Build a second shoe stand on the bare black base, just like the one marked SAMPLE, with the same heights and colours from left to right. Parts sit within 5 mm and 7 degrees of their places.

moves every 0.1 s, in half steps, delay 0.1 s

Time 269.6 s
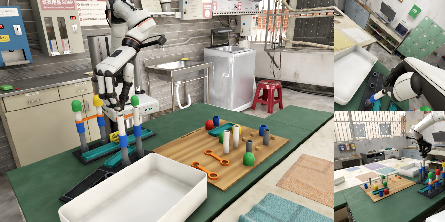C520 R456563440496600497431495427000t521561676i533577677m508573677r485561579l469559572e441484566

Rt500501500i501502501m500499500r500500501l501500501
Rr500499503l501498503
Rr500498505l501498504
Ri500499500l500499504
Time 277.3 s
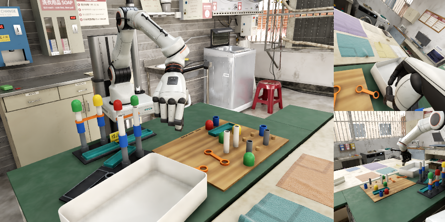C520 R505587435499600494483493402000t524554654i526580657m509561602r486557591l470556582e455492557

Rm500501503r500500503
R500504500500498500500t500497500i499503499m500501502l500499502
R513528495500494506500t500491500i499508499
R524558489500490511500t500490500i499509500
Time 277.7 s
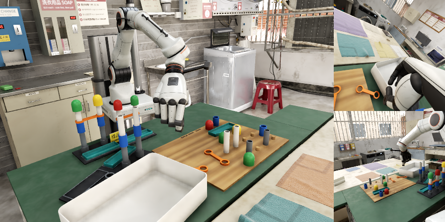C520 R506590435497600494484493401001t524550654i525584656m509562605r486557594l469555585e456493556

R532584486502484515500l501500500
R532596486501482517500
R528594487499482516500
R525584490499486510500
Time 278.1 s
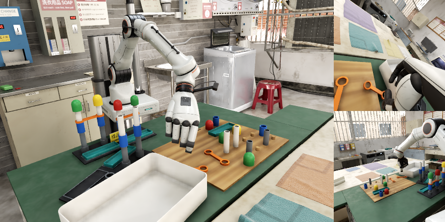C520 R512609431485599495498494400011t524543654i525590657m509562605r486557594l470555585e464504547

R515564492497492506500
R508544497497496503500
R503522500
R500504500
